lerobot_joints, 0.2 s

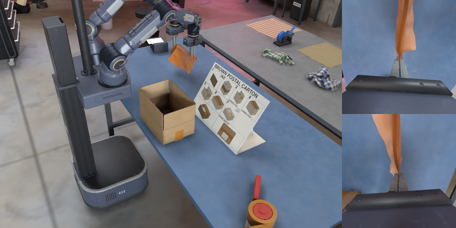R joints -9 56 7 66 -29 66 -68, 594 -98 183, 1 0 -100, 100 8 1, 2. L joints -29 57 -30 71 5 60 -77, 578 94 183, 1 0 -100, -100 -8 -1, 3. Torso joints 590. Base. Camera -367 -1591 1083, 38 69 -61, 88 -47 1
{"right_j1.pos": -8.8, "right_j2.pos": 56.1, "right_j3.pos": 7.4, "right_j4.pos": 65.8, "right_j5.pos": -28.5, "right_j6.pos": 65.6, "right_j7.pos": -67.9, "right_grip.pos": 2, "left_j1.pos": -29.3, "left_j2.pos": 57.1, "left_j3.pos": -29.6, "left_j4.pos": 70.6, "left_j5.pos": 5.3, "left_j6.pos": 59.7, "left_j7.pos": -77.0, "left_grip.pos": 2, "t1.pos": 589.7, "forward.pos": 0.0, "left.pos": 0.0, "turn_left.pos": 0.0}

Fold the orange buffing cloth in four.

{"right_j1.pos": -9.2, "right_j2.pos": 53.8, "right_j3.pos": 7.5, "right_j4.pos": 68.3, "right_j5.pos": -28.3, "right_j6.pos": 65.7, "right_j7.pos": -67.3, "right_grip.pos": 3, "left_j1.pos": -30.6, "left_j2.pos": 54.9, "left_j3.pos": -29.6, "left_j4.pos": 73.0, "left_j5.pos": 4.5, "left_j6.pos": 59.9, "left_j7.pos": -76.4, "left_grip.pos": 4, "t1.pos": 589.7, "forward.pos": 0.0, "left.pos": 0.0, "turn_left.pos": 0.0}
